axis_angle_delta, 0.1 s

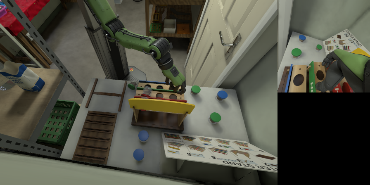R 650 -166 166, -2 -2 -100, 100 0 -2, 56, tips 15 11 124, 24 82 126, 6 83 125, -10 40 66. Base. Camera 795 -542 741, -38 35 -85, 74 67 -6

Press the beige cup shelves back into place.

position: -2.5 3.6 -2.3; rotation: 0.17 0.38 0.91 5.0; gripper: 5.6; thumb: 0.1 0.0 0.0; index: 0.0 0.0 -0.1; middle: 0.0 0.0 0.0; ring: 0.0 0.0 0.0
base: 0.0 0.0 0.0
